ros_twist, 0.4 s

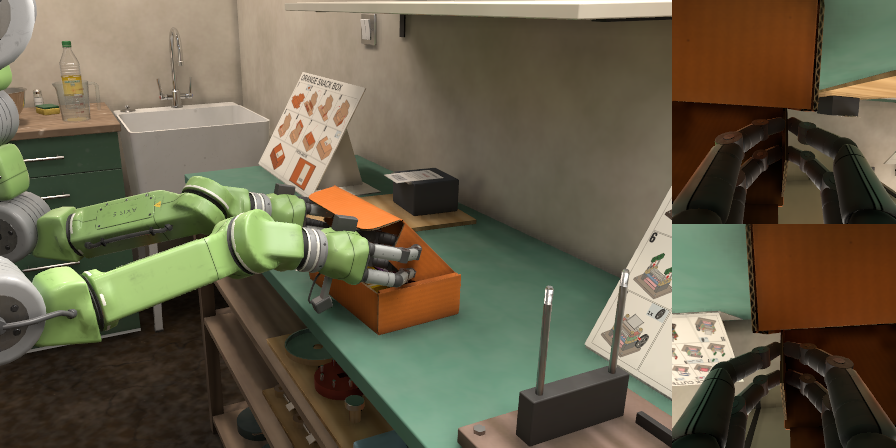R 598 -118 105, 96 3 -26, -3 100 3, 0, tips 18 -8 145, 18 6 144, -18 7 144, -18 -7 144. L 585 93 104, 96 9 -26, -11 99 -4, 0, tips 19 9 145, 18 -6 144, -18 -7 145, -18 8 145. Base. Camera 144 -901 470, 38 87 -32, 92 -40 -1

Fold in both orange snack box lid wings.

right_twist: {linear: {x: 0.000, y: 0.000, z: 0.000}, angular: {x: 0.00, y: 0.00, z: 0.00}}
right_gripper: {position: 0.003}
right_thumb: {thumb_x: 0.000, thumb_y: -0.027, thumb_z: 0.011}
right_index: {index_x: 0.000, index_y: 0.030, index_z: 0.011}
right_middle: {middle_x: 0.000, middle_y: 0.038, middle_z: 0.015}
right_ring: {ring_x: 0.000, ring_y: -0.032, ring_z: 0.012}
left_twist: {linear: {x: 0.000, y: 0.000, z: 0.000}, angular: {x: 0.00, y: 0.00, z: 0.00}}
left_gripper: {position: 0.000}
left_thumb: {thumb_x: 0.000, thumb_y: 0.000, thumb_z: 0.000}
left_index: {index_x: 0.000, index_y: 0.000, index_z: 0.000}
left_middle: {middle_x: 0.000, middle_y: 0.000, middle_z: 0.000}
left_ring: {ring_x: 0.000, ring_y: 0.000, ring_z: 0.000}
cmd_vel: {linear: {x: 0.000, y: 0.000}, angular: {z: 0.000}}
